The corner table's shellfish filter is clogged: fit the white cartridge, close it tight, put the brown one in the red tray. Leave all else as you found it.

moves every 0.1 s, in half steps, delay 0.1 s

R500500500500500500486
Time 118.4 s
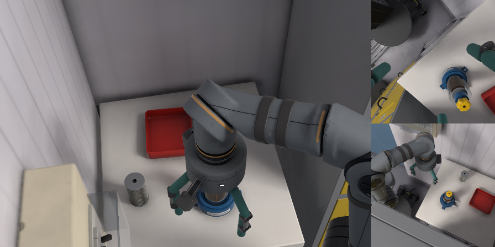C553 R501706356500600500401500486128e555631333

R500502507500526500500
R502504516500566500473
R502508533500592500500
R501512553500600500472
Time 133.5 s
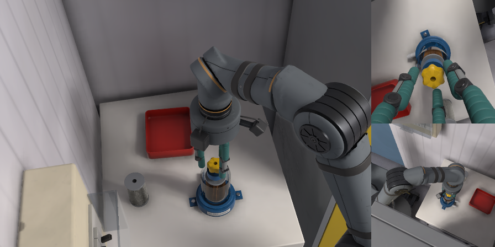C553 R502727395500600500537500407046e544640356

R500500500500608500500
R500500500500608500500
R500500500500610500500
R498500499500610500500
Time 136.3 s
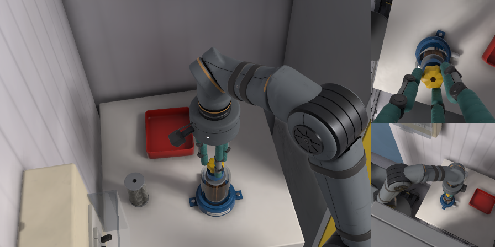C553 R502728395500600500402500522035e542638355

R500500500500392500500
R500500500500390500500
R500500500500392500500
R500500500500392500500
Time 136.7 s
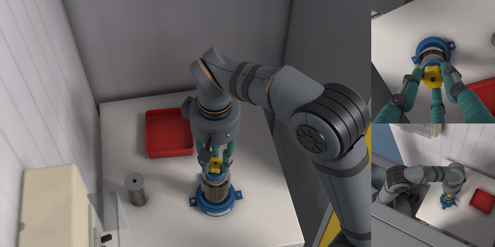C553 R502728395500600500417500444035e543639355

R500500500500392500500
R500500500500392500500
R500500500500392500500
R500500500500392500500
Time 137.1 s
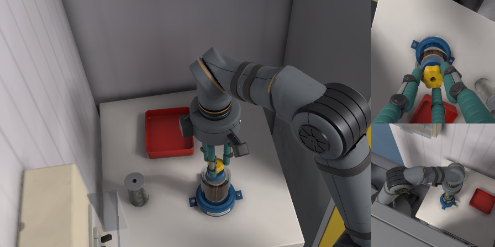C553 R502727395500600500483500401035e544639356

R500500500500390500500
R500500500500390500500
R500500500500392500500
R500500500500392500500
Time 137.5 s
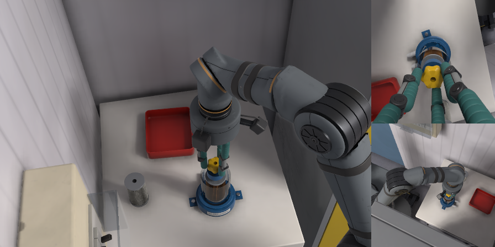C553 R502727395500600500560500420035e545640356

R500500500500392500500
R500500500500392500500
R500500500500390500500
R500500500500414500500
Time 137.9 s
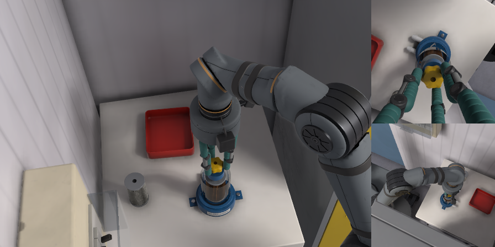C553 R502727395500600500599500489035e545641357

R500500500500460500500
hold
hold
R500500500500500500510
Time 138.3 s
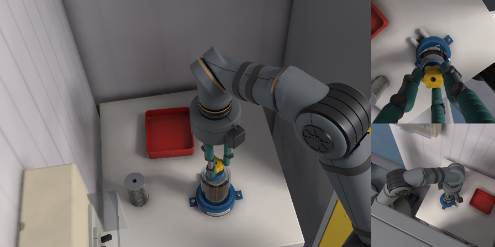C553 R502727395500600500599500517035e545641357

hold
hold
hold
R500500500500508500500
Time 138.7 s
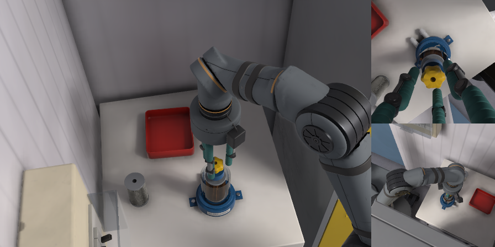C553 R502727395500600500599500517045e545641357

R500500500500546500500
R500500500500586500500
R500500500500606500500
R500500500500610500500
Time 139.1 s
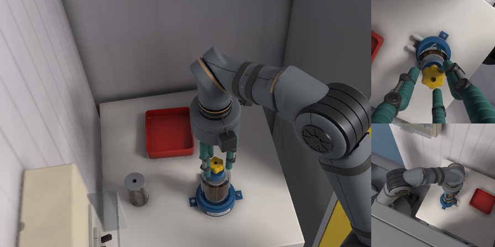C553 R502727395500600500597500474045e545640357

R500500500500610500500
R500500500500610500500
R500500500500610500500
R500500500500610500500e501502503
